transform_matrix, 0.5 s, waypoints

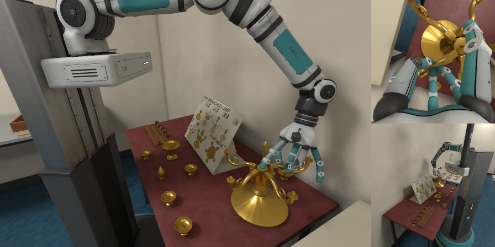R 651 -35 163, -26 -21 -94, -9 98 -19, 7, tips 0 -12 147, 89 -29 145, 7 9 146, -7 9 146, -89 -29 145. Base. Camera 417 -545 544, -15 91 -40, 99 14 -7
matrix: -0.961 -0.092 -0.262 0.651 -0.037 0.978 -0.205 -0.035 0.275 -0.187 -0.943 0.163; gripper: 0.007; thumb: 0.000 -0.012 0.147; index: 0.089 -0.029 0.145; middle: 0.007 0.009 0.146; ring: -0.007 0.009 0.146; little: -0.089 -0.029 0.145
base: 0.000 0.000 0.000

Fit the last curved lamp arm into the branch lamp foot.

matrix: -0.961 -0.091 -0.263 0.652 -0.037 0.978 -0.205 -0.035 0.276 -0.188 -0.943 0.161; gripper: 0.010; thumb: -0.002 0.017 0.124; index: 0.089 -0.029 0.146; middle: 0.003 -0.011 0.134; ring: -0.001 -0.011 0.133
